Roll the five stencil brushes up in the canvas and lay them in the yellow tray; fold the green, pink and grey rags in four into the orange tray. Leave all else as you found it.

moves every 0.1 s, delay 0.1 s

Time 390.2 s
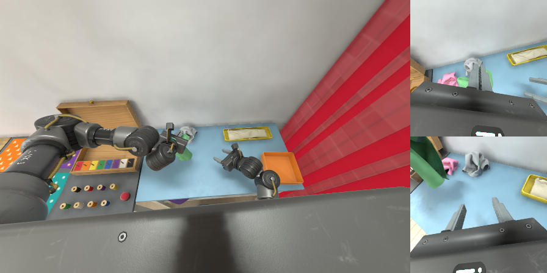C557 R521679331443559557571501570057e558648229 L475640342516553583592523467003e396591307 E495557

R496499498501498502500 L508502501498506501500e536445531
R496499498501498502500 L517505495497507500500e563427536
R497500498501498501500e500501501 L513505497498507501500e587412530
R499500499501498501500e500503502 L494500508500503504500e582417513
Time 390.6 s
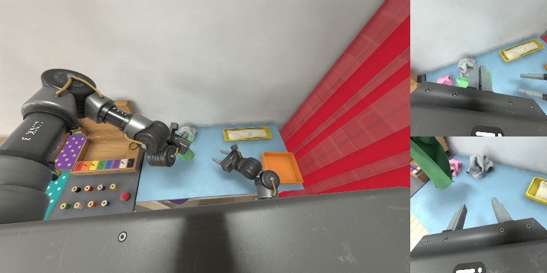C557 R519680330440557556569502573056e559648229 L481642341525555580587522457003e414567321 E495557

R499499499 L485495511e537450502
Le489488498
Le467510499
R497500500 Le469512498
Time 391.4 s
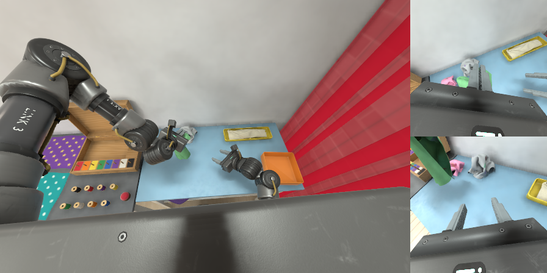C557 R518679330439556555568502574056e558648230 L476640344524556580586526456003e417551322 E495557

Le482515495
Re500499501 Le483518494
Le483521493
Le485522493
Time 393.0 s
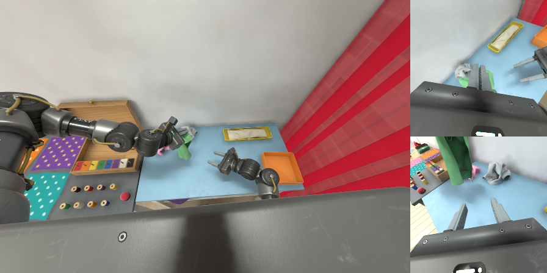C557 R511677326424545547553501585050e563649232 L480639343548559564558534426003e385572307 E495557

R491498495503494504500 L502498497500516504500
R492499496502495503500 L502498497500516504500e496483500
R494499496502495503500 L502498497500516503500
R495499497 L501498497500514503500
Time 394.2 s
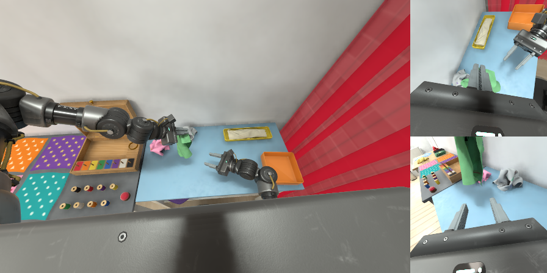C557 R506677324416538540543500590050e565649235 L481637341564564543522538410003e381561306 E495557

hold
hold
hold
hold
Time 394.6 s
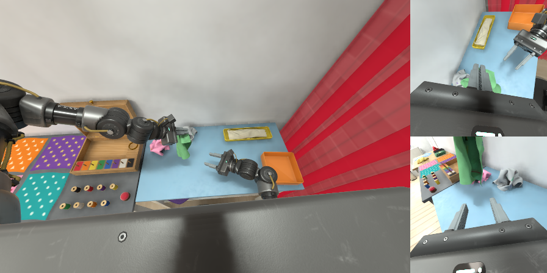C557 R506677324416538540543500590050e565649235 L481637341564564543522538410003e381561306 E495557

hold
hold
hold
hold
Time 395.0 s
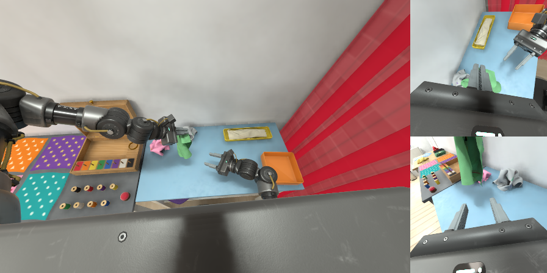C557 R506677324416538540543500590050e565649235 L481637341564564543522538410003e381561306 E495557

hold
hold
hold
hold
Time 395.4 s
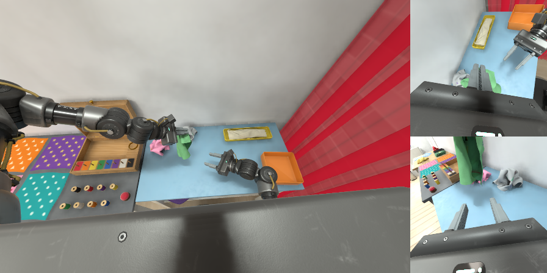C557 R506677324416538540543500590050e565649235 L481637341564564543522538410003e381561306 E495557

hold
hold
hold
hold
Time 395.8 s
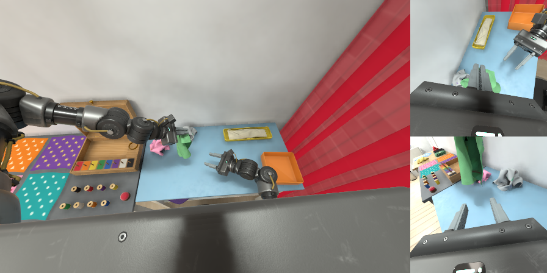C557 R506677324416538540543500590050e565649235 L481637341564564543522538410003e381561306 E495557

hold
hold
hold
hold
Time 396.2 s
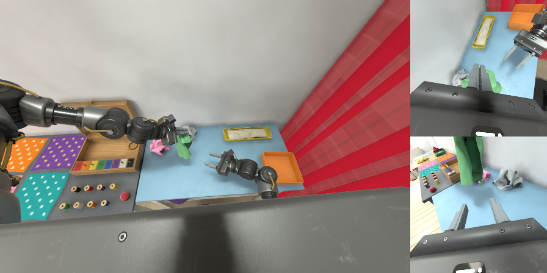C557 R506677324416538540543500590050e565649235 L481637341564564543522538410003e381561306 E495557

hold
hold
hold
hold
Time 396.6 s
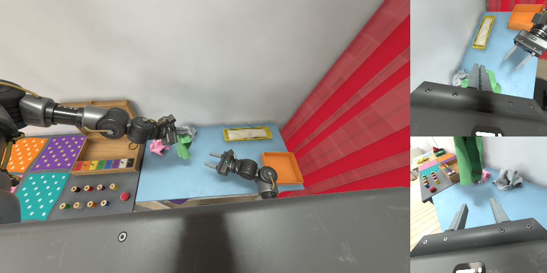C557 R506677324416538540543500590050e565649235 L481637341564564543522538410003e381561306 E495557

hold
hold
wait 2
R499500501
R497501502500500501497
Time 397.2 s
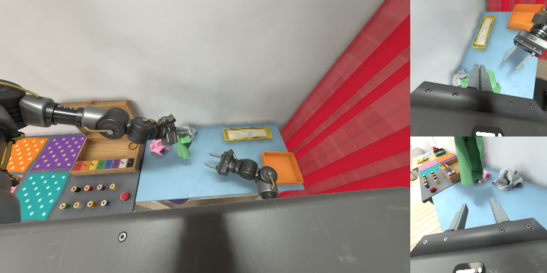C557 R506677324416538540543500590050e565649235 L481637341564564543522538410003e381561306 E495557

R493503504501500502500
R489505507501501502500
R485506509502502503497
R481508511502503504494
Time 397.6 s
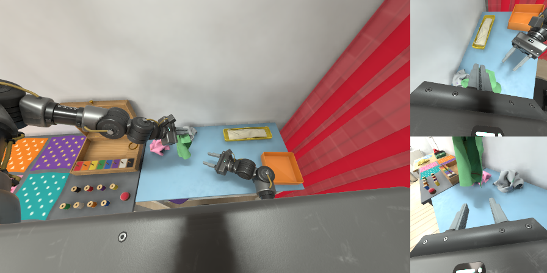C557 R503678326416535541544500590047e563649237 L481637341563564543522538410003e381561306 E495557

R479509512502503504500 L500499500
R479509513502503504497
R480509513502503504500e482497510
R481509513502503504497e484497511
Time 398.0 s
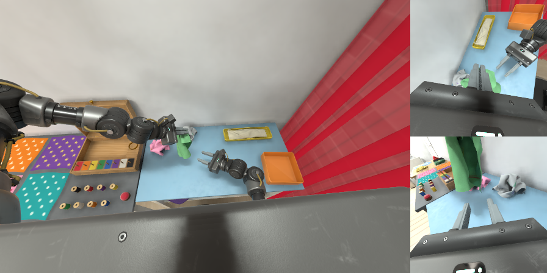C557 R494681331415529545547500588038e557649239 L482637341564564543522538410003e381561306 E495557

R484508511502502503500e493498510
R487506508502502502500e501500508
R492504505e503500504
R496501503500501501500
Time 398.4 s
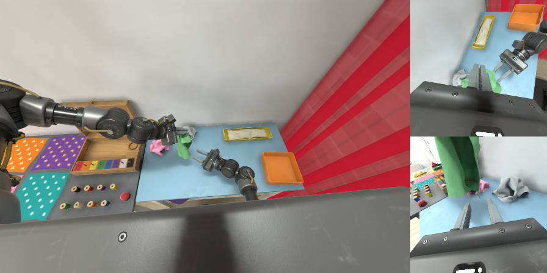C557 R487685335416523549550500587035e553648244 L482637341564564543522538410003e382562306 E495557

R499500501
L500500500
hold
hold
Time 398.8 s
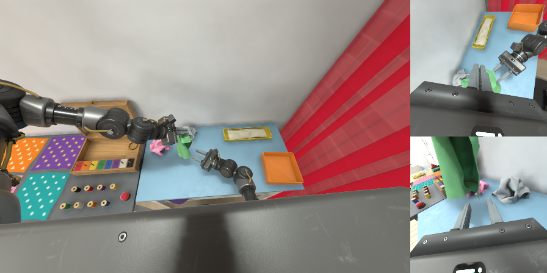C557 R486685336416523549551500586035e553648245 L482637341564564543522538410003e381562306 E495557

hold
hold
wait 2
R499500500
R498500501
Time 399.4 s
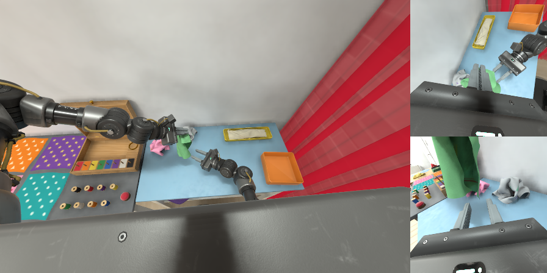C557 R486685336416523549551500586035e553648245 L482637341564564543522538410003e381562306 E495557

R495501502
R492502504
R489503506
R486503507
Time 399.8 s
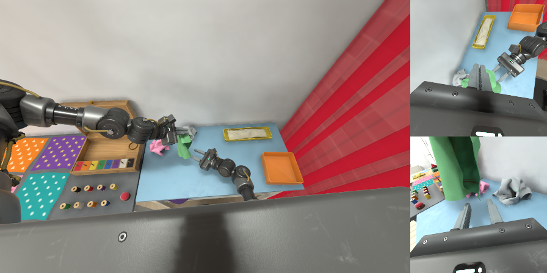C557 R483686337416522549551500586035e552648246 L482637341563564543522538410003e381562306 E495557

R484503508e499499512
R484504508500500500503e501499513
R485504508e500499513
R486503507e499498512
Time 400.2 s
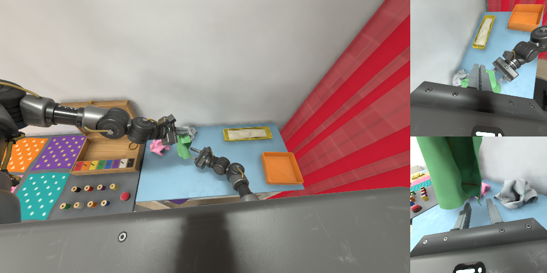C557 R477688341416522549550500586036e551648251 L482637341564564543522538410003e381562306 E495557

R488503506e499498511
R490502505
R493502503
hold
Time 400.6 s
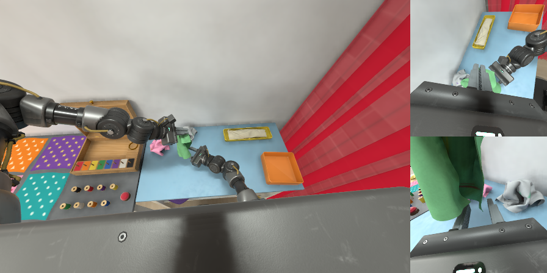C557 R472689343416522549551500586038e550647256 L482637341564564543522538410003e381562306 E495557

R499500500e503500501
R500500500500500500461
hold
hold
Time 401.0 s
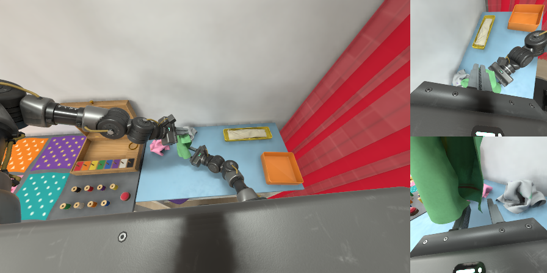C557 R471689343416522549551500586038e550647257 L482637341564564543522538410003e381562306 E495557

hold
hold
hold
hold
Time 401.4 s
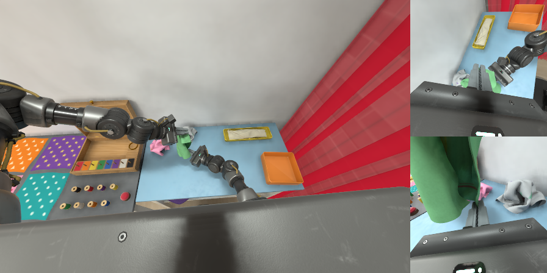C557 R471689343416522549550500586002e551647257 L482637341564564543522538410003e381562306 E495557

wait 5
R501499500
R503497500500499499500 L499501500
R509493499499498498500 L497502500500500499500
R515490499498497497500 L495503500
R521486499498495495500 L491505500499500499500
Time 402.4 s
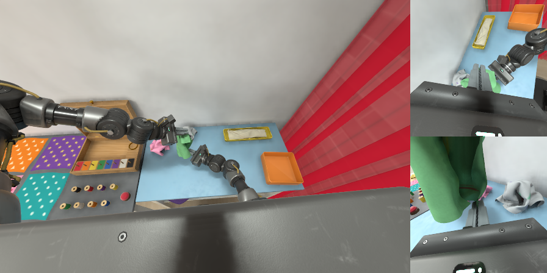C557 R473688343416524548549500587002e552647256 L481638341564564543522538410003e381562305 E495557

R525483499498494495500 L488507500499499498500e491502493
R527482499497494495500 L486509500499499497500e488505490
R527482499497494494500 L485510500498499497500e486513486
R526482499498494494500 L485512500498499497500e485520483
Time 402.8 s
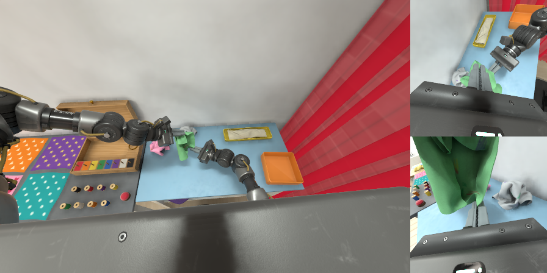C557 R483681343414532541543500590002e560648256 L476641341565562543524537410003e377564302 E495557

R525482499498493494500 L487513500498499497500e488517486
R524479499497493494500 L491514500497499496500
R521477500497494493500 L495515500496498495500
R517475501497494492500 L500517500495497493500
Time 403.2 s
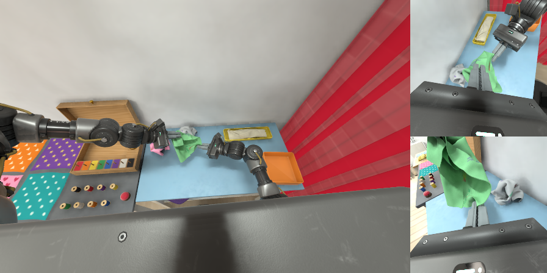C557 R494673342415541532535499594002e570647261 L471646341568561542527532409003e372571297 E495557

R513473501498494492500e521489529 L503519500495497493500
R511471501498494492500e529485535 L505520500495497492500
R510471501498494491500e534479542 L506520500495497492500
R511470501497494491500e534474546 L506520500495497493500
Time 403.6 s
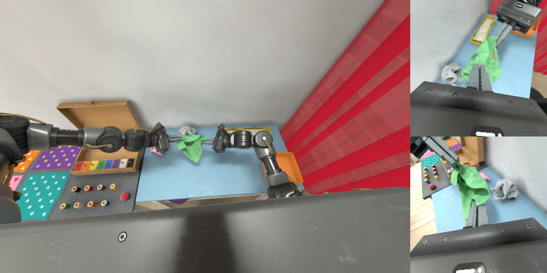C557 R500662343418552524528498596002e580643272 L472654341572557540534522409003e373579295 E495557

R511470501497494491500e532468548 L506519501495497493500
R511470500497494491500e529463548 L506519501495497493500
R512469500498493491500e526459548 L505518500495497493500
R512469501498494491500e522455546 L505517499495497493500
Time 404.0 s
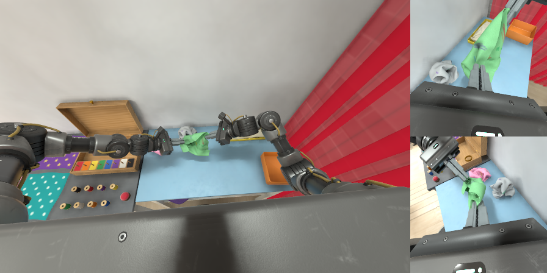C557 R505650343425564516520499598002e593631291 L474662342576552539540511409003e376587294 E495557

R511471501497494491500e518453543 L505516500496497494500
R509474501497495492500e512456536 L503512500497498496500
R508478501498495493500e510462528 L501509500497499497500
R506484500499497496500e508472518 L499506500498499499500
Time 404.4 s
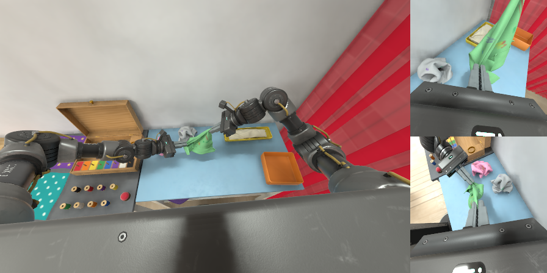C557 R510638343433574509512499599002e601613308 L477668342579547539543502410003e379594293 E495557

R504490500e507483509 L497505499
R503493500500499500500 L496505499
R502494501
hold
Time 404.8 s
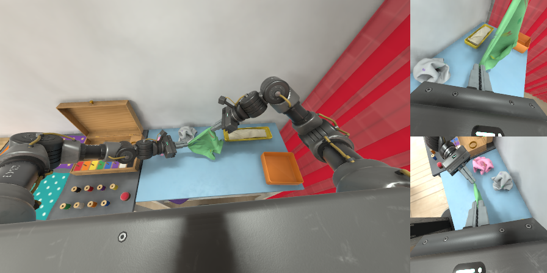C557 R511635343437577506510500600002e603605313 L478669342581545539544500410003e380596293 E495557

hold
hold
hold
hold
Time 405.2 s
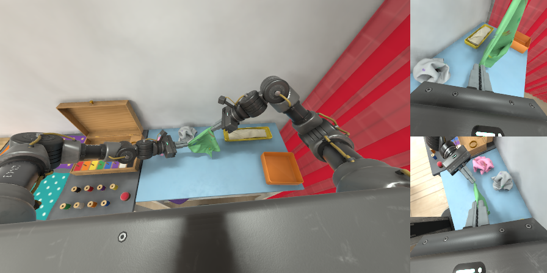C557 R511635343437577506509500600002e603605313 L478669342581545539544500410003e380596293 E495557

hold
hold
hold
hold
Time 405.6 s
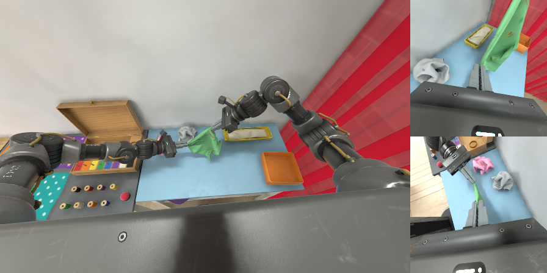C557 R511635343437577506509500600002e603605313 L478669342581545539544500410003e380596293 E495557

hold
hold
hold
hold
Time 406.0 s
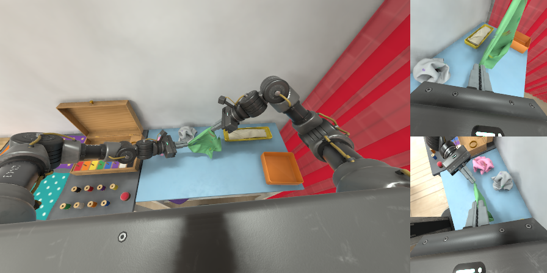C557 R511635343437577506509500600002e603605313 L478669342581545539544500410003e380596293 E495557

hold
hold
hold
hold
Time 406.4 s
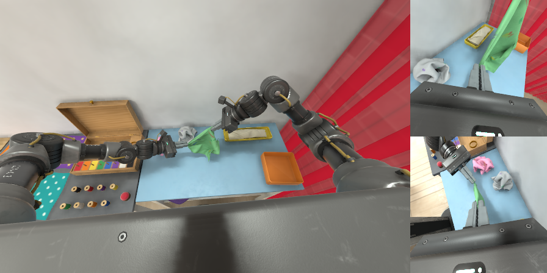C557 R511635343437577506509500600002e603605313 L478669342581545539544500410003e380596293 E495557

hold
hold
hold
hold
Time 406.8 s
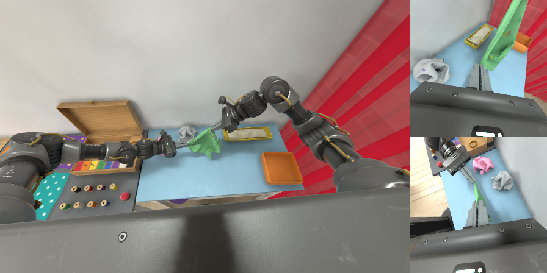C557 R511635343437577506509500600002e603605313 L478669342581545539544500410003e380596293 E495557

hold
hold
hold
hold
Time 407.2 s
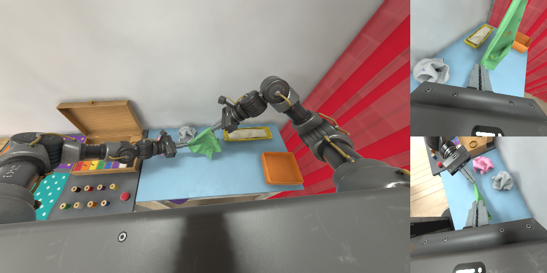C557 R511635343437577506509500600002e603605313 L478669342581545539544500410003e380596293 E495557

hold
hold
hold
hold
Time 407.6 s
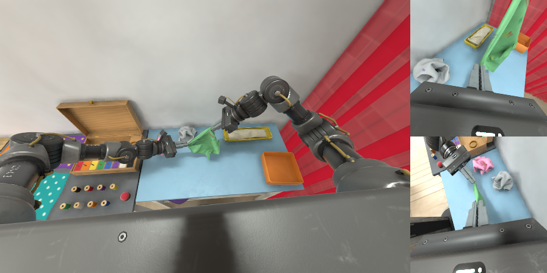C557 R511635343437577506509500600002e603605313 L478669342581545539544500410003e380596293 E495557

hold
hold
hold
hold
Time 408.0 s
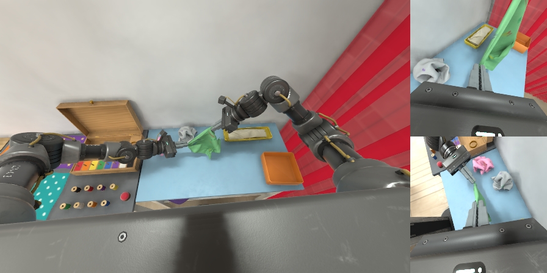C557 R511635343437577506509500600002e603605313 L478669342581545539544500410003e380596293 E495557

hold
hold
hold
hold
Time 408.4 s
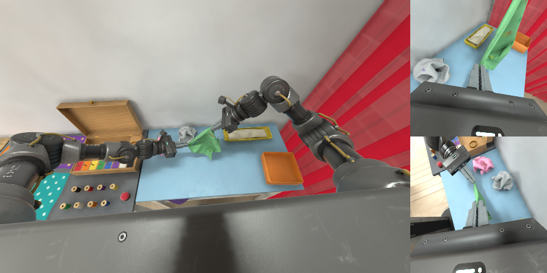C557 R511635343437577506509500600002e603605313 L478669342581545539544500410003e380596293 E495557

hold
hold
hold
hold
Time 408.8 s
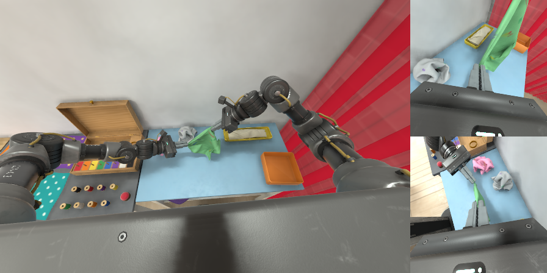C557 R511635343437577506509500600002e603605313 L478669342581545539544500410003e380596293 E495557

L495504498
R502496501e507494501 L495502498498500503500
R502498502e509492501 L495498499497500506500
R503499502e509493500 L495494499497501508500
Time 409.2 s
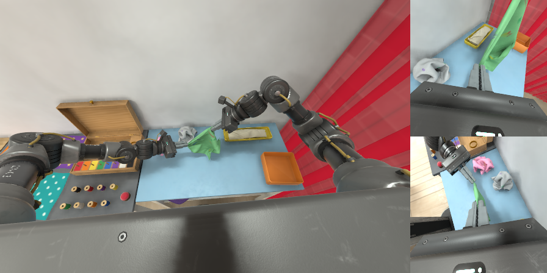C557 R511635343437577506509500600002e603605314 L478668342580545538543499410003e380595293 E495557

R504502501e509496498 L494489499497502509500
R505505501e510497497 L495484499496504510500
R506507501e510497496 L495481498496505510500
R507509501e510498495 L496479498496505510500
